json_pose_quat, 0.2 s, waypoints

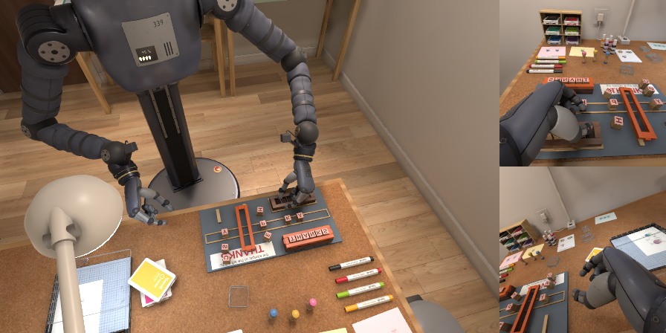R 439 -149 124, 54 61 -58, 75 -66 0, 15, tips 15 26 124, 15 67 125, 6 43 74, -10 40 66, -21 39 60. L 535 191 65, 0 -62 -78, -100 2 -2, 13, tips 15 -27 124, 15 -67 125, 6 -44 73, -10 -40 65, -21 -39 58. Base. Camera 864 -123 811, -53 30 -79, 49 87 0
{"right": {"position": [0.439, -0.149, 0.124], "rotation": [0.189, -0.809, -0.366, -0.420], "gripper": 0.015, "thumb": [0.015, 0.026, 0.124], "index": [0.015, 0.067, 0.125], "middle": [0.006, 0.043, 0.074], "ring": [-0.010, 0.040, 0.066], "little": [-0.021, 0.039, 0.060]}, "left": {"position": [0.535, 0.191, 0.065], "rotation": [0.228, 0.659, -0.676, 0.238], "gripper": 0.013, "thumb": [0.015, -0.027, 0.124], "index": [0.015, -0.067, 0.125], "middle": [0.006, -0.044, 0.073], "ring": [-0.010, -0.040, 0.065], "little": [-0.021, -0.039, 0.058]}, "base": [0.000, 0.000, 0.000]}

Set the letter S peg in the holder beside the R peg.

{"right": {"position": [0.440, -0.150, 0.125], "rotation": [0.190, -0.808, -0.364, -0.423], "gripper": 0.014, "index": [0.015, 0.068, 0.125], "little": [-0.021, 0.040, 0.059]}, "left": {"position": [0.544, 0.114, 0.062], "rotation": [0.188, 0.760, -0.565, 0.263], "gripper": 0.006, "thumb": [0.016, -0.034, 0.123], "index": [0.016, -0.060, 0.124], "ring": [-0.010, -0.040, 0.066]}, "base": [0.000, 0.000, 0.001]}
